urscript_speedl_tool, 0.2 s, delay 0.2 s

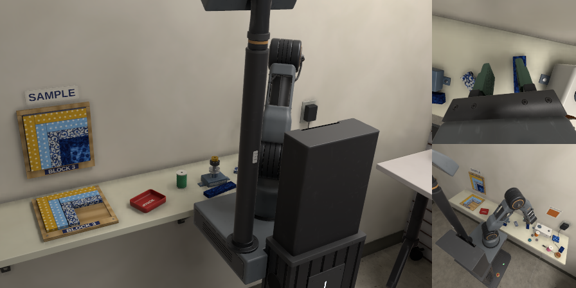R 175 740 1587, -45 81 37, 63 0 77, 41. Base. Camera 1697, 2 42 91, 100 -4 0

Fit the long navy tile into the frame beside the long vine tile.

speedl(in_tool([-0.026, 0.009, 0.027, -0.06, -0.01, 0.05]), a=5)
rq_move(143)
set_base([0.000, 0.000, 0.00])
